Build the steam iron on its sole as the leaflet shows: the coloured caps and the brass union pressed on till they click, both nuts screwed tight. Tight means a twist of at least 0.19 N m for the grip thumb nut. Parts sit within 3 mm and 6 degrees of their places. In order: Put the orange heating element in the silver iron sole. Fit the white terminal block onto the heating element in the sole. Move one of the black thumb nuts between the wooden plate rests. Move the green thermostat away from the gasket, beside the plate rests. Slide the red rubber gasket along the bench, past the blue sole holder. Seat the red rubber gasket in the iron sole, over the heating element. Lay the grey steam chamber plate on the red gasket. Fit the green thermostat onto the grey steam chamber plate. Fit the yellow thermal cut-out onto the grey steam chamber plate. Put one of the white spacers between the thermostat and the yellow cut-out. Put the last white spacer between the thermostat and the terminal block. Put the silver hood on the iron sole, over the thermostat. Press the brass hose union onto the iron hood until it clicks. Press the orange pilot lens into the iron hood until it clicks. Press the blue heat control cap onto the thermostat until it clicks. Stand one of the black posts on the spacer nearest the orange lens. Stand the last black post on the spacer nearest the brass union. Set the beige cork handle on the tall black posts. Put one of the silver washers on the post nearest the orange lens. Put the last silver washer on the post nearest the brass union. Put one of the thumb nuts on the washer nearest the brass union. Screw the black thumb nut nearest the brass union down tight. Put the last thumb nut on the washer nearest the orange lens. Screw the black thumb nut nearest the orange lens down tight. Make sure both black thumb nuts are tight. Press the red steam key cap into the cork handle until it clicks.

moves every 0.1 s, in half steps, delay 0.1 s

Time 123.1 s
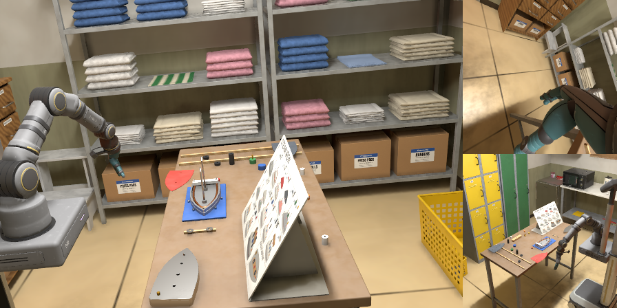C521 R380671671537591482460533586081t513489603i518589604m504589606e357573595

R581512448431448433500e487544534
R591494462436450427500e486544532
R589482476442450427500e485544530
R582472491448448429500e485542527
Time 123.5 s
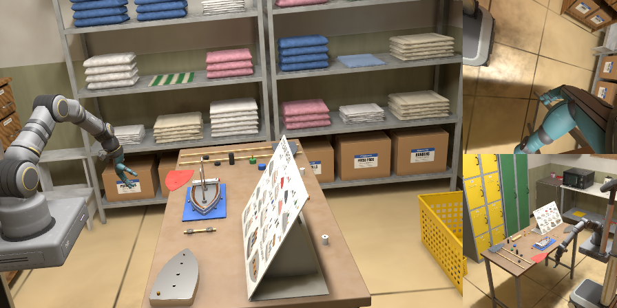C521 R391673663569566470457571556081t513489603i518589604m504589606e355580601

R568468503451448434500e483538523
R555466513456450441500e485536521
R541468519460454448500e486532517
R529470522467458456500e487526515
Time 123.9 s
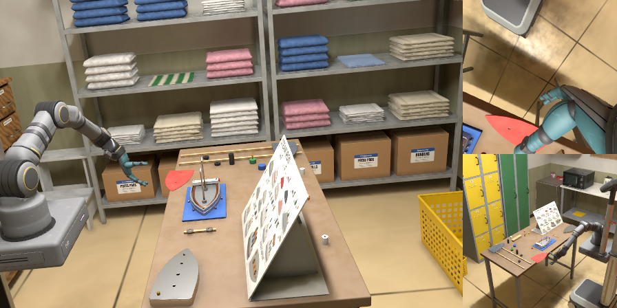C521 R405667663595524482480596520081t513489603i518589604m504589606e353586605

R520474523472466465500e490522512
R514478517478474473500e494518510
R508486512484482481500
R505492507492490488500
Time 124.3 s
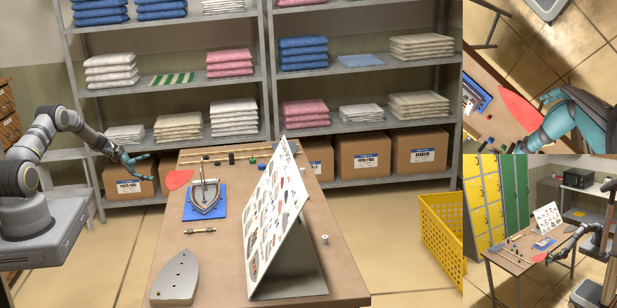C521 R408663667600504498496600502081t513489603i518589604m504589606e352590606

hold
hold
hold
hold
R501506498
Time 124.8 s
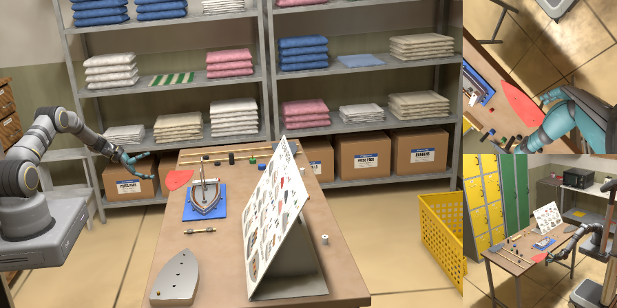C521 R409662668600500501500600500081t513489603i518589604m504589606e351591607

R501512498
R501516498
R500516497
hold
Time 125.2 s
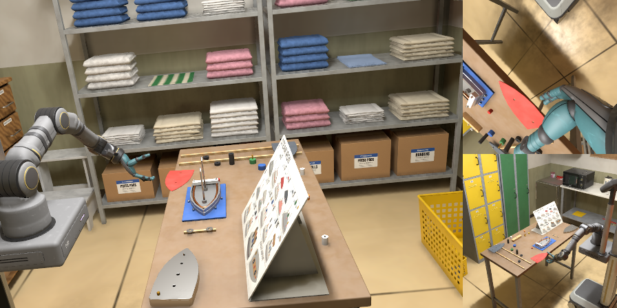C521 R409664668600500501500600500081t513489603i518589604m504589606e351592607

hold
hold
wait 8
R508514499t500508501i500494501m500498499
R514530499t500513501i500489501m500492499
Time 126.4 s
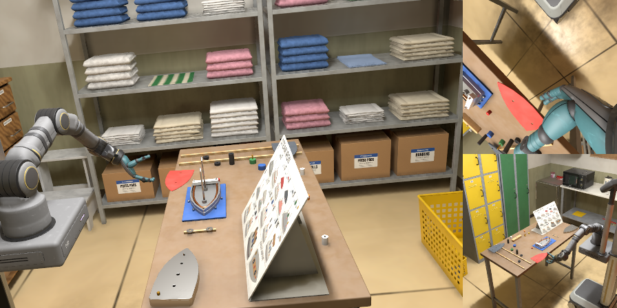C521 R408665668600500501500600500081t513489603i518589604m504589606e351593608

R521542500t500516501i500486501m500488500
R521546500t500513500i500488500m500487500
R521548500t500513500i500488500m500487500
R521546500t500514500i500489500m500488500
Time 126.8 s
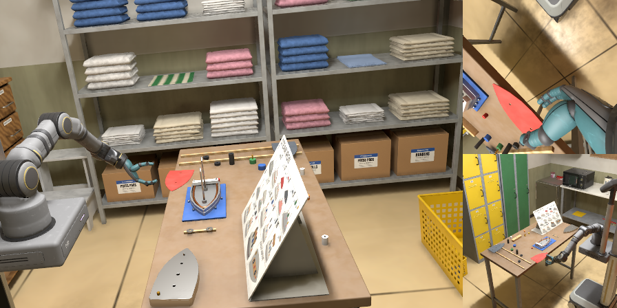C521 R410669668600500501500600500062t513503604i518576605m504580605e352598609

R524538499t500507500i500488500m500488500
R530530499t500504500i500495500m500489500
R530518499t500503500i500495500m500495500
R531512498i500497500m500496500
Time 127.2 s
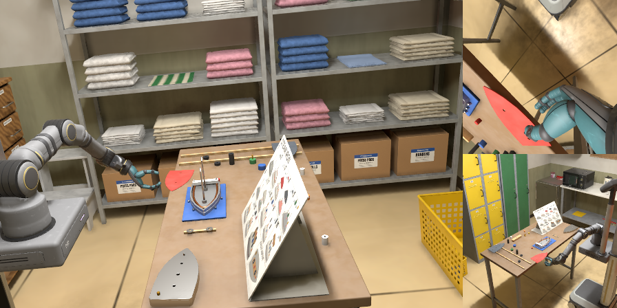C521 R414677669600500501500600500033t513516604i518561605m504563605e354604610

R527504499t500499500i500499500m499500500
R525502498t500508499i500494499m500496500
R520500498t500502500i500499500m500499500
Rt500507499i500495499m500498500
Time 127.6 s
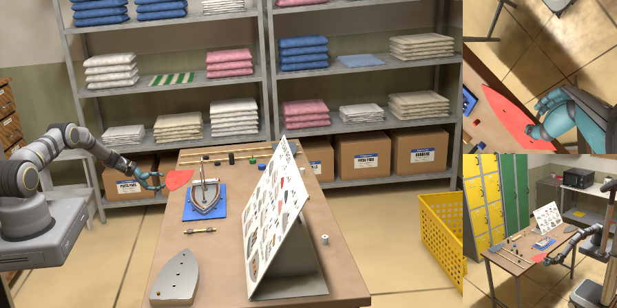C521 R419679669600500501500600500027t513519604i518558605m503559605e356606610

R513500498t500498500i500502500m500501500
R517498499
R523498498
R524498499
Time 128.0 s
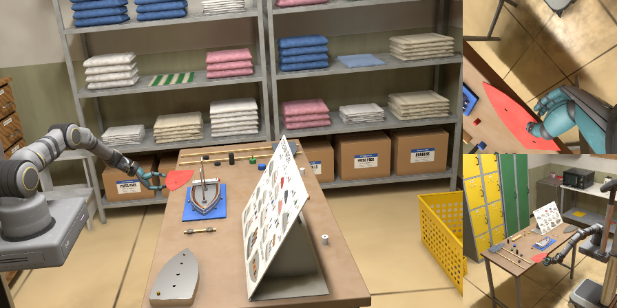C521 R421679669600500501500600500024t513521604i518557605m503559605e357607610

R518500497
hold
hold
Rt500502500i500498500m500498500
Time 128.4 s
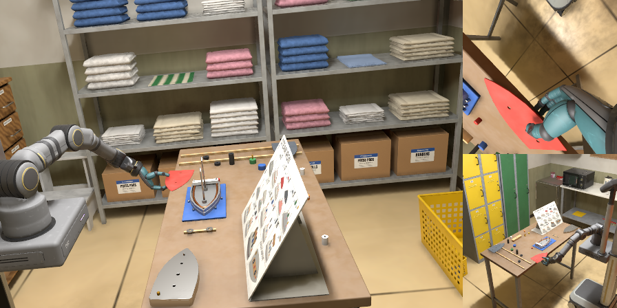C521 R424679669600500501500600500026t513520604i518558605m503559605e358608609

Rt500504500i500496500m500495500
hold
Rt500504500i500496500m500495500
Rt500503500i500496500m500495500
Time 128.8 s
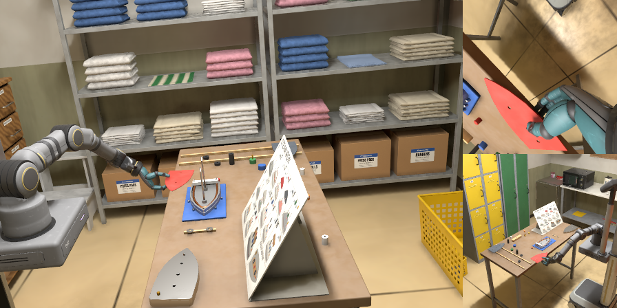C521 R424679668600500501500600500019t513523604i518555605m503555605e358608609

Rt500503500i500496500m500495500
Rt500503500i500496500m500495500
Rt500503500i500496500m500495500
Rt500504500i500496500m500495500
